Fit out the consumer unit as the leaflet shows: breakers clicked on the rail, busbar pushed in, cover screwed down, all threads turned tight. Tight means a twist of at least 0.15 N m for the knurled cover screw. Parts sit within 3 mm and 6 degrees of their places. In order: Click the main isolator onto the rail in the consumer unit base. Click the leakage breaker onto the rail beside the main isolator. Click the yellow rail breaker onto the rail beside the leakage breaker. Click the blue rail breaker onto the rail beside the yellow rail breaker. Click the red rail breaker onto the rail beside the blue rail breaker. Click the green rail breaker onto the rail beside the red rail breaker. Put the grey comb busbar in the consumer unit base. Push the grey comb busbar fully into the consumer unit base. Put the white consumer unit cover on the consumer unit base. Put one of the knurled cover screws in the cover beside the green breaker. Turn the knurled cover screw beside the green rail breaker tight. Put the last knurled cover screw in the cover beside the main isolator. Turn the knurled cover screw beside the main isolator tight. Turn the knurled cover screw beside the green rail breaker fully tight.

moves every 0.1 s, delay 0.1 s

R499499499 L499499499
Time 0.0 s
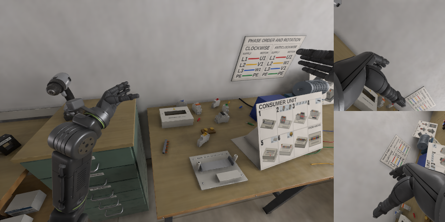C535 R586513335442493581580514558081t513490603i518589604m503589605r489590602l476588586e625570249 L470542342584483551552501415081t513510603i518411604m503411605r489410602l476412586e427618272 E496535

E490508
E466527
E437550
R499499498 E420563
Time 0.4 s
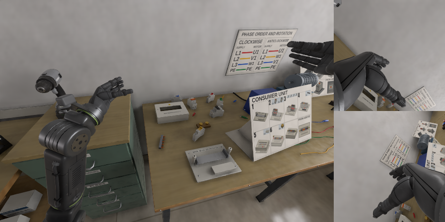C538 R579512342436493577575515564081t513490603i518589604m503589605r489590602l476588586e624569258 L462540341580483557558501419081t513510603i518411604m503411605r489410602l476412586e424616268 E491538

E426559
E451539
hold
hold
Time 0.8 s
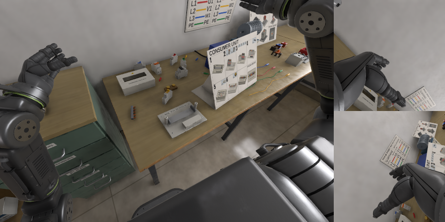C551 R544508362417493556554515583081t513490603i518589604m503589605r489590602l476588586e611565295 L432536329561483577579501438081t513510603i518411604m503411605r489410602l476412586e416612248 E475551

hold
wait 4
R499496498 L500497498
R499492498e500493500 L500493498e500493499
R499486498e500487500 L499487498e500487499
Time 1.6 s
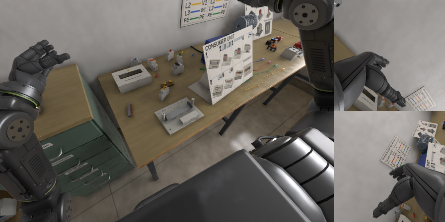C552 R542507363416493554553515584081t513490603i518589604m503589605r489590602l476588586e609564297 L431536328560483578580501440081t513510603i518411604m503411605r489410602l476412586e416612247 E474552

R500480498e500482500 L499481498e501481498
R500475498e500476500 L499475498e501476500
R500470498e501470500 L500470499e500471502
R499465499e501464500 L500465499e498467505
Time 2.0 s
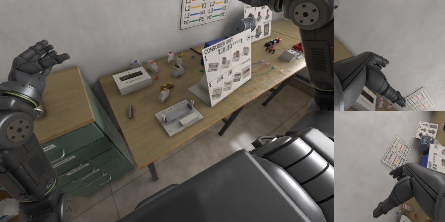C552 R542507363416493554553515584081t513490603i518589604m503589605r489590602l476588586e610563297 L431536328560483578580501440081t513510603i518411604m503411605r489410602l476412586e416611247 E474552

R499464499e501464501 L500465499e498467505
R499466498e501467501 L499467498e499469503
R500469498e500470500 L499470498e500471501
R500470498e500471500 L499470498e500471501
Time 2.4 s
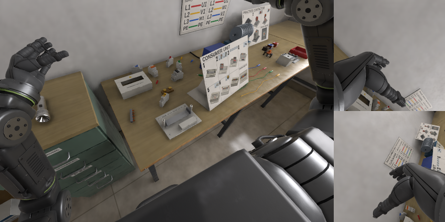C552 R542506363416493554553515584081t513490603i518589604m503589605r489590602l476588586e610562297 L431534328560483578580501440081t513510603i518411604m503411605r489410602l476412586e416611248 E474552

R500471498e500472500 L500471498e500472500
R499472498e500473500 L500472498e501473499
R499472498e500472500 L499472499e501472499
R499470498e500471500 L499471499e500471500
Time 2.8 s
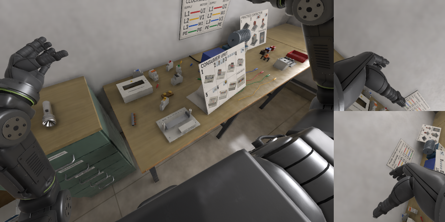C552 R542506363416493554553515584081t513490603i518589604m503589605r489590602l476588586e610562297 L431534328560483578580501440081t513510603i518411604m503411605r489410602l476412586e416611248 E474552

R500470498e500471500 L499471499e500471500
R500470498e500470500 L500470498e500471500
R500469499e500470500 L500470498e500470500
R499470499e500471500 L500471498e500471499
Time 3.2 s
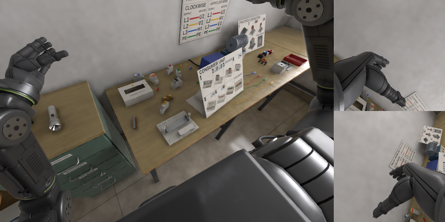C552 R542506363416493554553515584081t513490603i518589604m503589605r489590602l476588586e610563297 L431534328560483578580501440081t513510603i518411604m503411605r489410602l476412586e416611248 E474552

R499470498e500471500 L499471498e500471500
R499471498e500471500 L499471498e500472500
R499470498e500471500 L499470498e500471501
R499471498e500471500 L499471498e500472500
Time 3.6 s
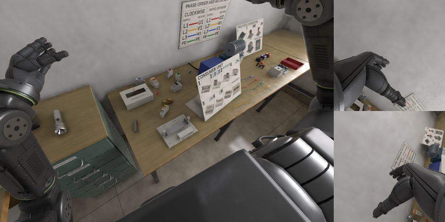C552 R542506363416493554553515584081t513490603i518589604m503589605r489590602l476588586e610562297 L431534328560483578580501440081t513510603i518411604m503411605r489410602l476412586e416611248 E474552

R500472498e500472500 L499472498e501472499
R500471498e500471499 L499471498e500472500
R500471498e500472500 L500471498e500472500
R499470498e500471500 L500471498e500472500
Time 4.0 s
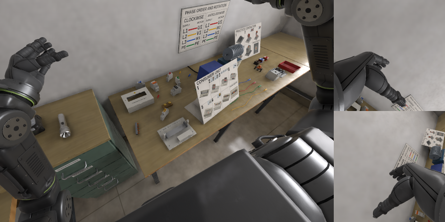C552 R542506363416493554553515584081t513490603i518589604m503589605r489590602l476588586e610563297 L431534328560483578580501440081t513510603i518411604m503411605r489410602l476412586e416611248 E474552

R499471498e500471500 L500471498e500472500
R499473498e500473500 L499473499e501473498
R499477498e499478499 L499477498e502475494
R500482498 L499483498e502481494
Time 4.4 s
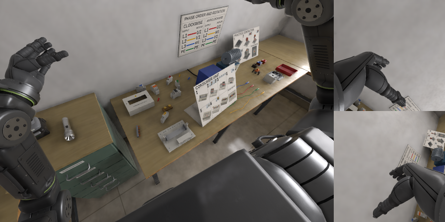C552 R542506363416493554553515584081t513490603i518589604m503589605r489590602l476588586e610563297 L431534328560483578580501440081t513510603i518411604m503411605r489410602l476412586e416611248 E474552

L499489498
hold
R499497498
hold
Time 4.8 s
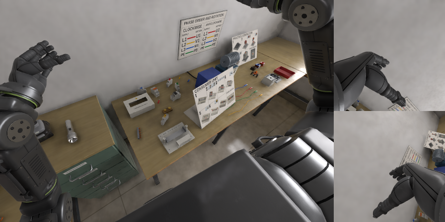C552 R542508363416493554553515584081t513490603i518589604m503589605r489590602l476588586e609565297 L431536328560483578580501440081t513510603i518411604m503411605r489410602l476412586e416612246 E474552

hold
L500499498
hold
hold
B500497501
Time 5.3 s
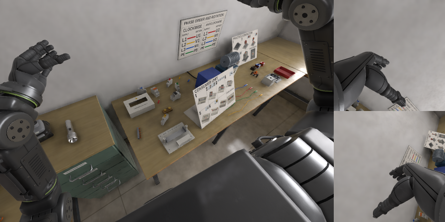C552 R542508363416493554553515584081t513490603i518589604m503589605r489590602l476588586e609564297 L431536328560483578580501440081t513510603i518411604m503411605r489410602l476412586e416612247 E474552

B501491502
B502481504
B502471505
B503463507
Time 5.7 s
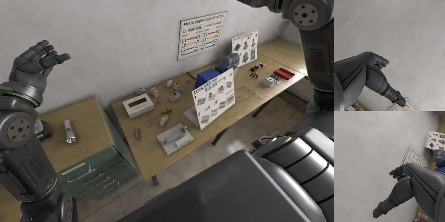C552 R542507363416493554553514584081t513490603i518589604m503589605r489590602l476588586e610565297 L431536328560483578580501440081t513510603i518411604m503411605r489410602l476412586e417612247 E474552

B504456509
B504449510
B504445511
B505442511
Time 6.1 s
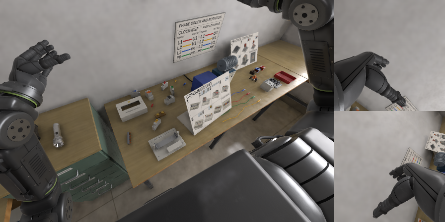C552 R542508363416493554553515584081t513490603i518589604m503589605r489590602l476588586e607564295 L431536328560483578580501440081t513510603i518411604m503411605r489410602l476412586e414612246 E474552

B505441511
B505441512
B505443512
B504446510
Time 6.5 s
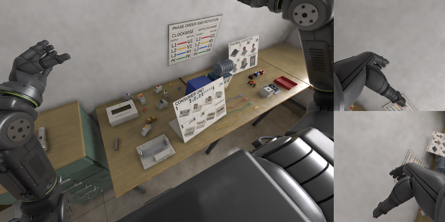C552 R542508363416493554553515584081t513490603i518589604m503589605r489590602l476588586e607564295 L431536328560483578580501440081t513510603i518411604m503411605r489410602l476412586e413612245 E474552

B504451509
B503458508
B503466507
B502474505
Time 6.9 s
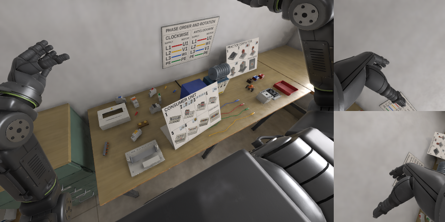C552 R541508363416493554553515584081t513490603i518589604m503589605r489590602l476588586e607564295 L430536328560483579580501440081t513510603i518411604m503411605r489410602l476412586e413612245 E474552

B501484503
B501493501
B503494500
B508487500
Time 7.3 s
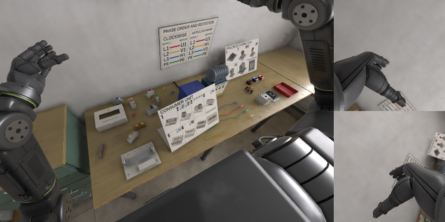C552 R541507363416493554553514584081t513490603i518589604m503589605r489590602l476588586e609564297 L430536328560483578580501440081t513510603i518411604m503411605r489410602l476412586e416612246 E474552

B514477500
B519467500
B524459500
B528452499
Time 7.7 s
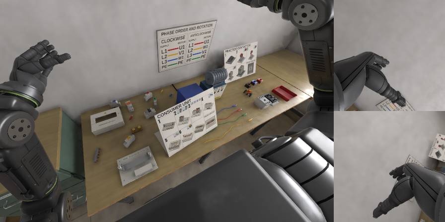C552 R542507364416493554553514584081t513490603i518589604m503589605r489590602l476588586e609564296 L431536328560483578580501440081t513510603i518411604m503411605r489410602l476412586e416612246 E474552

B531447499
B533444500
B534443500
B534443499
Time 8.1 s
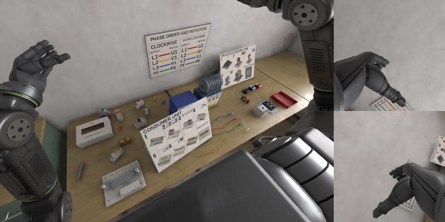C552 R542508363416493554553515584081t513490603i518589604m503589605r489590602l476588586e608564294 L431536328560483578580501440081t513510603i518411604m503411605r489410602l476412586e414612244 E474552

B533444499
B531447499
B527452499
B523460500
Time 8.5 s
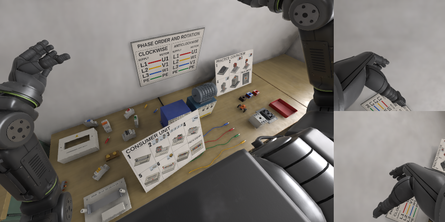C552 R542508363416493554553515584081t513490603i518589604m503589605r489590602l476588586e607564294 L431536328560483578580501440081t513510603i518411604m503411605r489410602l476412586e414612243 E474552

B519468500
B514477500
B508486500
hold
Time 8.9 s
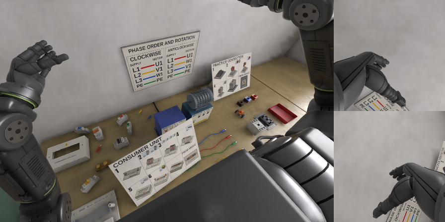C552 R541508362416493554553515584081t513490603i518589604m503589605r489590602l476588586e608564295 L430536327560483579580501440081t513510603i518411604m503411605r489410602l476412586e415612244 E474552

hold
hold
hold
hold
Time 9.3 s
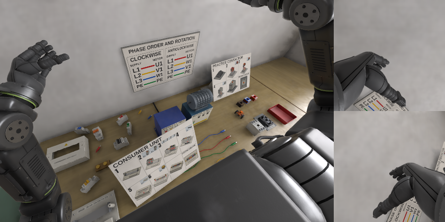C552 R542507363416493554553514584081t513490603i518589604m503589605r489590602l476588586e610564298 L431536328560483578580501440081t513510603i518411604m503411605r489410602l476412586e416612247 E474552

hold
E513502
E540505
E574509
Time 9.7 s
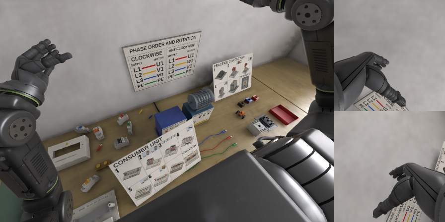C552 R545508362418493556555515582081t513490603i518589604m503589605r489590602l476588586e611564294 L433536330562483577578501438081t513510603i518411604m503411605r489410602l476412586e417612248 E475552

E605513
R499499498 E624516
E628516
E615514
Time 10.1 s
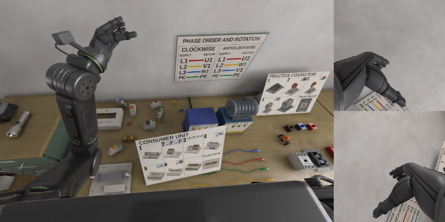C555 R595506331449493586585515551081t513490603i518589604m503589605r489590602l476588586e626563242 L480535349588483544545501411081t513510603i518411604m503411605r489410602l476412586e431611283 E500555

E587511
E552506
hold
hold
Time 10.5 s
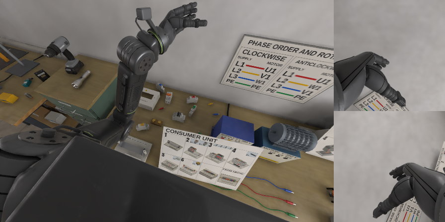C558 R623506292483493598597515518081t513490603i518589604m503589605r489590602l476588586e621563197 L522534349598483510510501401081t513510603i518411604m503411605r489410602l476412586e453610304 E521558

hold
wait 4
Li499500500m500508500r500503501
Li497500500m500529494r500520500l501510505
Li496500500m501546476r501549484l504536503
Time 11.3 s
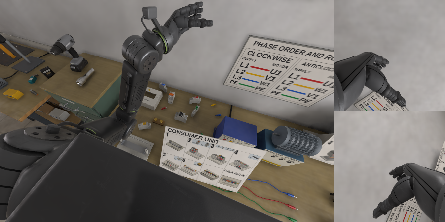C558 R624506289484493599598515516081t513490603i518589604m503589605r489590602l476588586e620563195 L524534348598483508508501400081t513510603i518411604m503412605r489410602l476412586e454610305 E522558

Li496500500m502542464r502551462l506553484
Lm502523467r502533458l505542462
Lm501507482r501510472l502518463
Lm500502493l500502479
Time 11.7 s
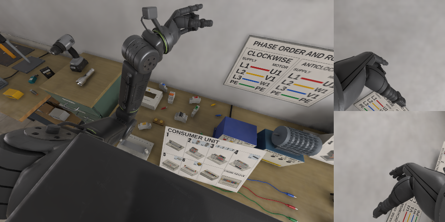C558 R624506289484493599598515516081t513490603i518589604m503589605r489590602l476588586e620563195 L524534348598483508508501400061t513510603i513412604m505462572r491466569l482466572e454610305 E522558

Lm500500496r500500497
L498499499502500501500t500497501i500504501m500500497r500499496l500500497
L497496500506502506500t500491501i500510501
L497493501513504512500t500489501i500511500
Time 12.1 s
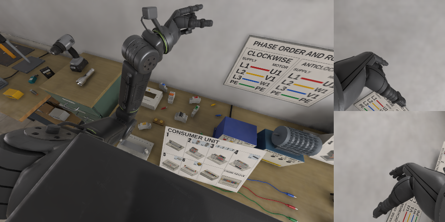C558 R624506289484493599598515516081t513490603i518589604m503589605r489590602l476588586e620563195 L524534348598483508508501400059t513510603i513414605m505463563r491467558l482467551e454610305 E522558

L497490502520506519500t500494500i500502499
L496488502526507524500t500496500i500502500
L496486502529508527500t500498500i500503500
L496485502531509529500t500490501i500512501m500500498r500500499l501500499
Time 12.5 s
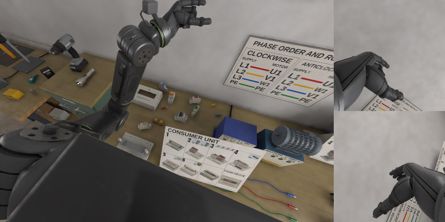C558 R624506289484493599598515516081t513490603i518589604m503589605r489590602l476588586e620563195 L524532349600499501501520402045t513500604i513422605m505463563r491466556l482467550e445603312 E522558

L497485502531509530500t500498500i500501500m500500499l501500500
L497486502531510530500i500497500
L497487501531510530500m500500501l500500501
L497490501531510530500
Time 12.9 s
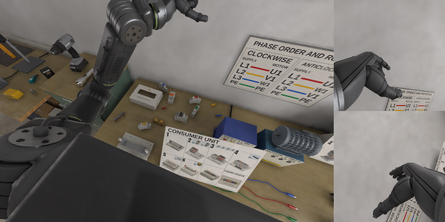C558 R624506289484493599598515516081t513490603i518589604m503589605r489590602l476588586e620563195 L524529349595531497481549415038t513496605i513427606m505463562r491466555l482467550e432587322 E522558

L498496501531511530500
L498508500529512528500
L499530501522514524500
L499550501515515519500
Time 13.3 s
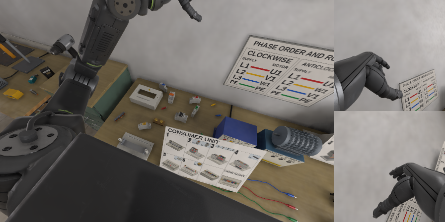C558 R624506289485493599598515516081t513490603i518589604m503589605r489590602l476588586e620563195 L523530350578563503451564441041t513497605i513424606m505463562r491466555l482467550e425571327 E522558

L499565501509515515500
L499571501507515514500
L499573501506515513500
L499573501506515513500
